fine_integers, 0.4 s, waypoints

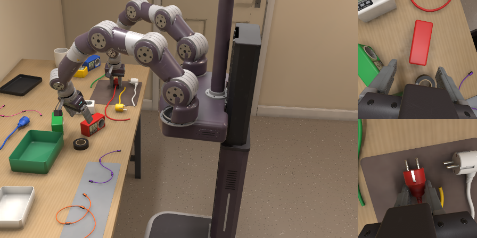R 467 -459 818, 4 -26 -97, -99 -12 0, 30. L 481 19 903, -16 -39 -91, -92 40 -1, 81. Base. Camera -70 1387 1766, 9 -85 -51, -99 -14 4
46696,-45867,81828,22149,-19556,2986,3042,48080,1893,90295,15136,-23132,3462,8100,0,0,0

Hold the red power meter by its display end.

46624,-45412,84081,22159,-19555,2988,2080,47711,1253,88801,15132,-23128,3451,8100,0,6,0
